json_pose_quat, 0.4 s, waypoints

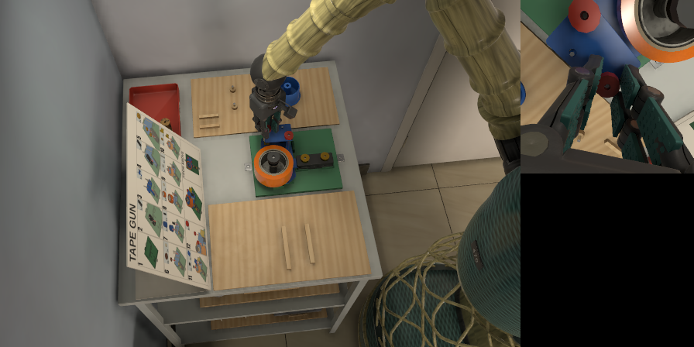R 622 -441 109, 1 1 -100, 84 55 2, 21. Base. Camera 682 320 1286, -2 -46 -89, -100 7 -1
{"arm": {"position": [0.622, -0.441, 0.109], "rotation": [0.005, 0.475, 0.880, 0.006], "gripper": 0.021}, "base": [0.000, 0.000, 0.000]}

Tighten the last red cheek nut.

{"arm": {"position": [0.621, -0.441, 0.108], "rotation": [0.001, 0.796, 0.605, 0.003], "gripper": 0.012}}
